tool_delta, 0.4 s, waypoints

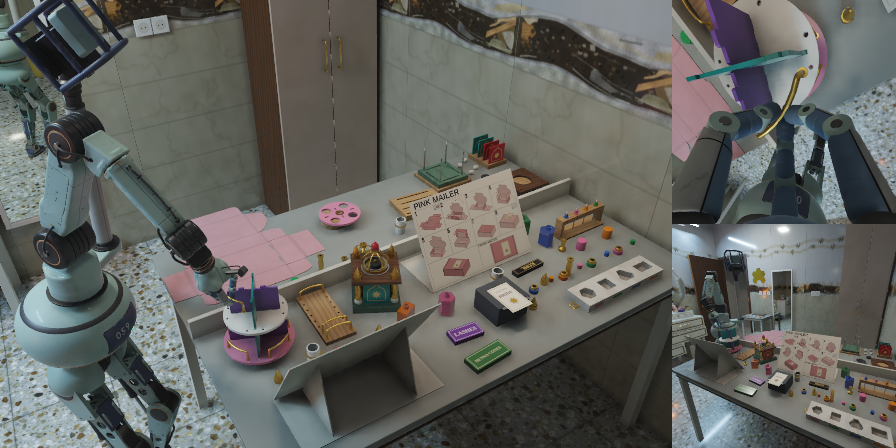R -327 1033 1198, 22 94 25, -60 34 -73, 3, tips 0 -12 147, 6 5 146, -6 5 146. Base. Camera 1271, -2 56 83, 100 4 0

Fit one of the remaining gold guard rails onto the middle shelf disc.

R499516548500500500497t500511495i491493494m509492494
